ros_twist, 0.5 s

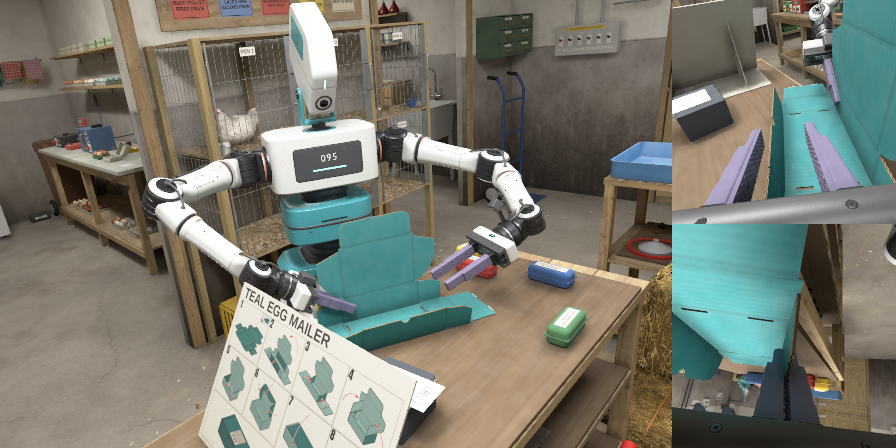R 438 -62 56, -2 84 -54, -100 -2 1, 2. L 556 139 141, 5 -93 -36, -100 -6 1, 50. Base. Camera 1477 -339 671, -91 23 -34, 28 95 -10

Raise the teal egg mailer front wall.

right_twist: {linear: {x: 0.000, y: 0.000, z: 0.000}, angular: {x: 0.00, y: 0.00, z: 0.00}}
right_gripper: {position: 0.000}
left_twist: {linear: {x: 0.010, y: -0.070, z: -0.099}, angular: {x: -0.03, y: 0.00, z: -0.06}}
left_gripper: {position: 0.040}
cmd_vel: {linear: {x: 0.000, y: 0.000}, angular: {z: 0.000}}
